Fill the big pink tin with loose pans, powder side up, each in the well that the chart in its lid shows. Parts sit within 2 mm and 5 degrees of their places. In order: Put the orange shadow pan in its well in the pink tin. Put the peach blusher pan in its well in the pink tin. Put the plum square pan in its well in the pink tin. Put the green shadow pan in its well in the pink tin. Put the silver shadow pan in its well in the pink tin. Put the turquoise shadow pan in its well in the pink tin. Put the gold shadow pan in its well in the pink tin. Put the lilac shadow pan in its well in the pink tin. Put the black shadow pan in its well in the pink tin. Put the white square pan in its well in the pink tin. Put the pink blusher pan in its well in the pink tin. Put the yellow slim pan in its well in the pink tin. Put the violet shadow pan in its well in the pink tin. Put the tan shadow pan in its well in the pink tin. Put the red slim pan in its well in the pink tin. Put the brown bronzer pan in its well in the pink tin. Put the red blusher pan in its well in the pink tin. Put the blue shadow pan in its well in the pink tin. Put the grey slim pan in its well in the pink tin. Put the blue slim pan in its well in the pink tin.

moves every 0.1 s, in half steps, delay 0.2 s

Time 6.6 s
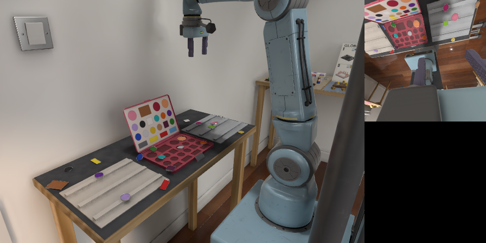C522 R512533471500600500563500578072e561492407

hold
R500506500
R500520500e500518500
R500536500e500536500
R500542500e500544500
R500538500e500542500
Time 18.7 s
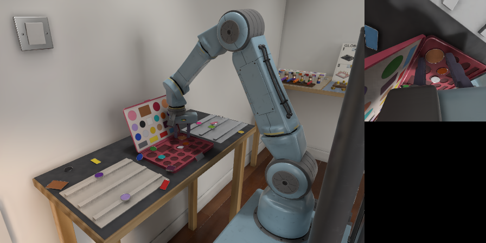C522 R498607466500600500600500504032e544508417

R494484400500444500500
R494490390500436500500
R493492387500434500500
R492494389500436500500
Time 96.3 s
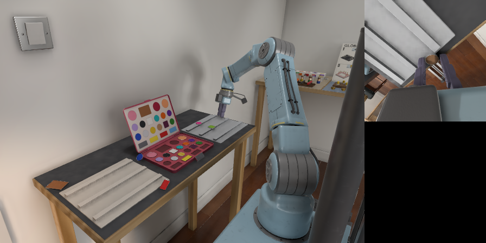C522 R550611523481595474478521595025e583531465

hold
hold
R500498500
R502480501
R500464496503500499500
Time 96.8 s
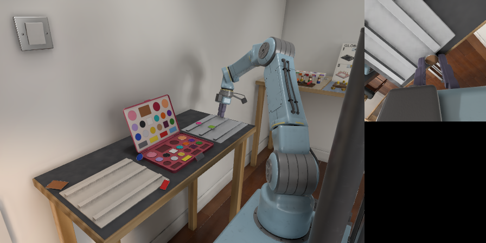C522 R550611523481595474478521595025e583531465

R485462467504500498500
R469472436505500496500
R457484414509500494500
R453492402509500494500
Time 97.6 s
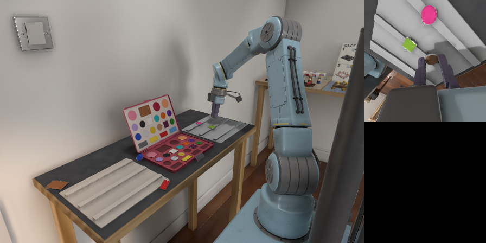C522 R536603495487598483479514597025e576513441

R452496399509500494500
R451496401509500494500
R455496403509500494500
R451496401507500493500
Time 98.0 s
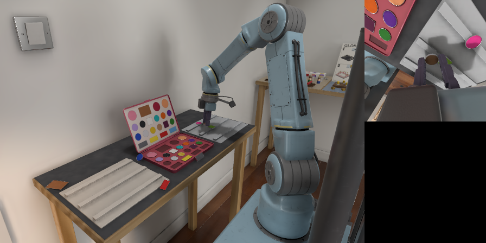C522 R526603473492599490480508598025e570505425

R450496400507500493500
R451496401509500494500
R456498409508500495500
R459500418506500494500
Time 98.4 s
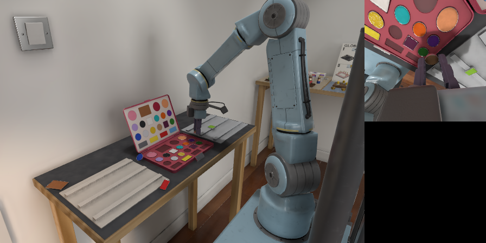C522 R515602452497600496480503598025e567502412

R471514441505500496500
R484524466
R494518487
R498506496
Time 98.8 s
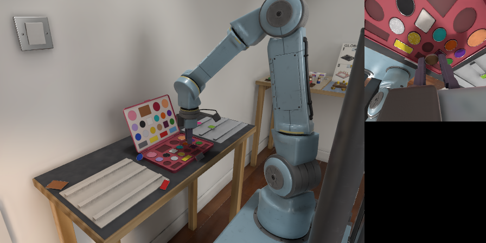C522 R509604439500600500480500598025e564502408

hold
hold
R500512500501500498500
R498524499e491506525
R498526499503500499500
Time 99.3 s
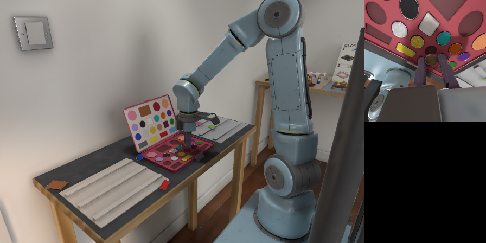C522 R508605438500600500480500598025e563502410

R499520502
R498514499
R500510500500500500503
R500506500
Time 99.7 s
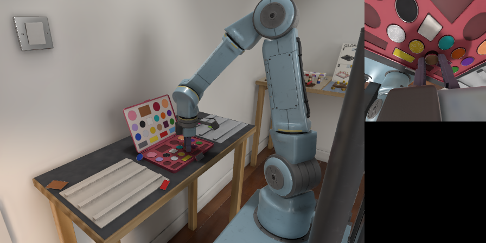C522 R508610438500600502480499598025e561503414

R500502500
R500498500
R501496498
hold
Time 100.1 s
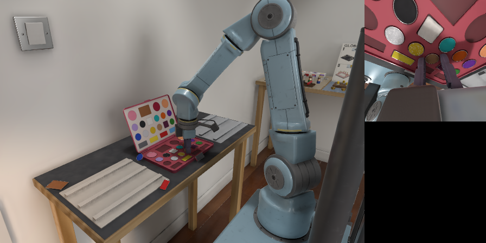C522 R508611438500600502480499598028e561503414

R500498500
hold
hold
R499480497500500500517
R496462491500502500500
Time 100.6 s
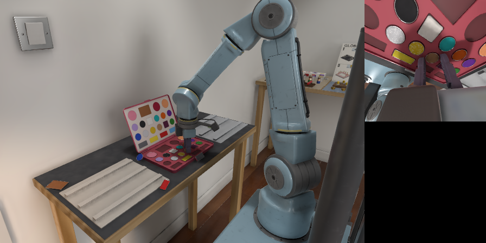C522 R508611438500600502480498598028e562503413

R488462466501508503500
R476474440504516505500
R469486417505522508500
R466496408504526509500
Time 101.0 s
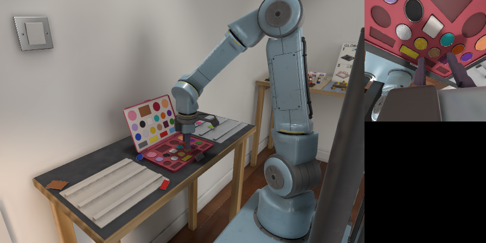C522 R506604433499600502485498599045e564501405

R465500405502528508500
R464500404502526508500
R462500403501526510500
R464500404501526510500
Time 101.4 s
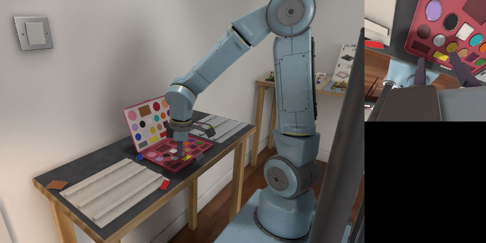C522 R499603414494600506504494600045e564500399

R467500413501526510500
R472504424501522510500
R479516447500516507500
R486526473
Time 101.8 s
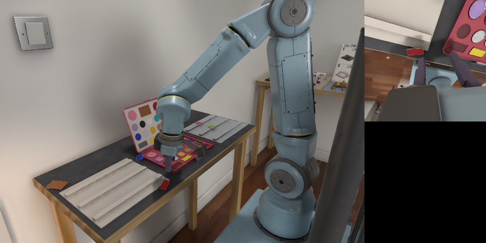C522 R491603394488599509523494597045e559501397

R494520491
R498506499500502500500
hold
R500500500
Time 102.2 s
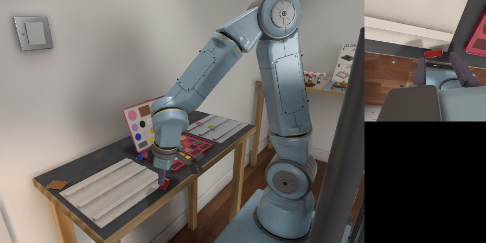C522 R488607388486598510528494596045e554502399

R501502498
R501512498502500501500
R501522498503502502500
R499524497
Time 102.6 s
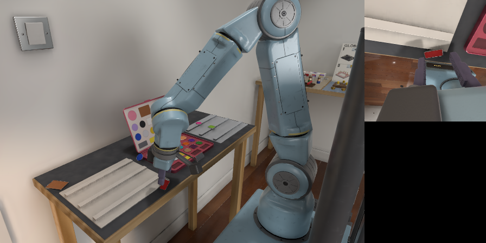C522 R488607388486598510529494596045e554502399

R498520499
R500516500
R500510500
hold
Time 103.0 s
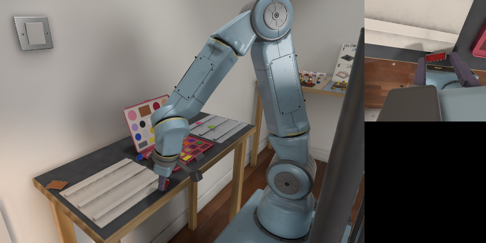C522 R488612388485598512530493595045e550503400

hold
hold
R500500500500502500493
hold
hold
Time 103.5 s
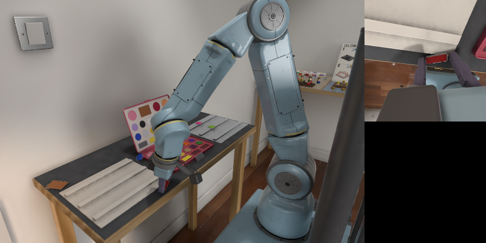C522 R488613388485598512530493595045e549504400

R500500500500500500497
hold
hold
R500498500
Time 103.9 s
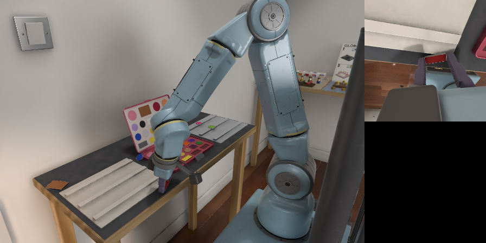C522 R488613388485598512530493595039e549504400

R502484501
R506468506
R516462527498506499500
R527466550495512497500
R539478574492516495500
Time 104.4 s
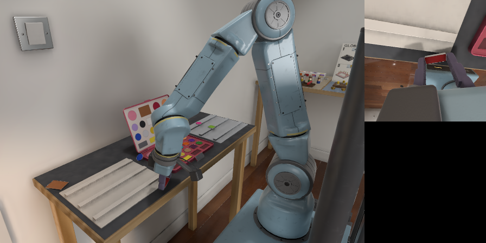C522 R489608389485598512531493595039e556502398

R542488588491518492500
R541492592491520492500
R544492591493522493500
R546490593493522493500
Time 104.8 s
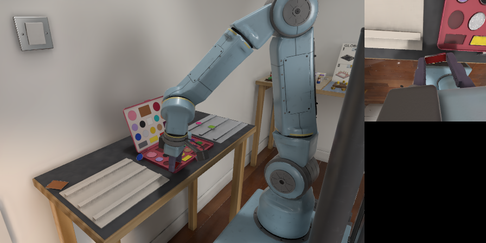C522 R497604405491599507542497591039e565500396

R544492591493520493500
R539494584494518491500
R535498576495516492500
R524512553496512495500
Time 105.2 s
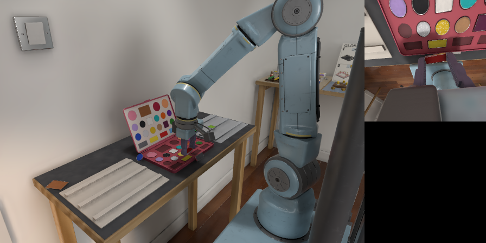C522 R507602425496600502556500583039e567500398

R514524527498506496500
R505518510
hold
hold
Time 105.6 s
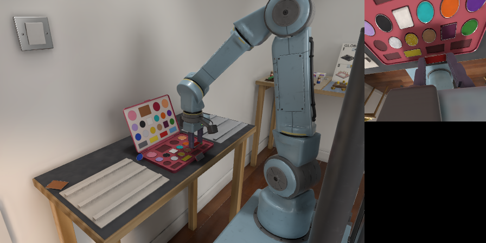C522 R512605434500600499562500579039e565501404

R500512500502502501500
R500524500
R500526500502502501500
R498520499
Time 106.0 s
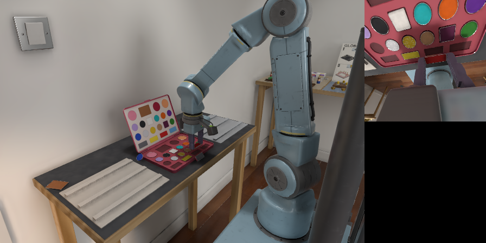C522 R512607435500600500562500578039e564501405

R498516499
R500512500500500500503
Re500502512
hold
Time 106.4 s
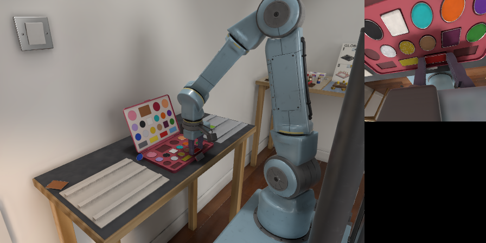C522 R512611434500600501563500578039e562502407

R500500500
R498496499
hold
hold
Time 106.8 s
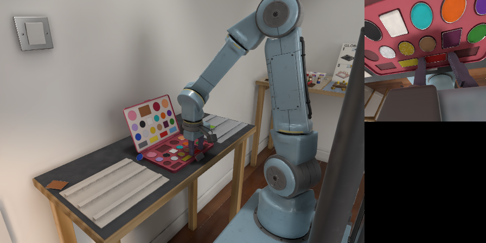C522 R512611434500600501563500578042e563502408

hold
R498480499500502500515
R492462495
R466462486500510500500
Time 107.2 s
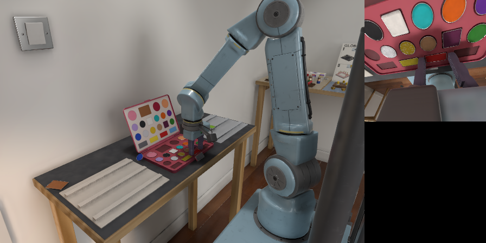C522 R512610434500600501563500578042e563501407

R437476477498520499500
R413488469498526499500
R403496463500528500500
R400500463500528500500
